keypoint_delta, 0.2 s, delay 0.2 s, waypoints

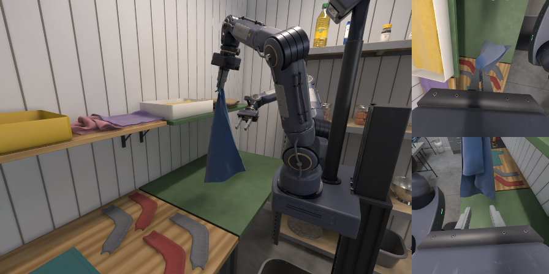R 196 233 1050, -47 57 -67, -81 0 58, 43. L 63 9 867, -20 97 14, 79 24 -56, 5. Base. Camera 585, 0 27 96, 100 -1 0

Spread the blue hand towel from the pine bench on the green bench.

R501499499499502502499501502 L501499499496499505504502499 B500500500
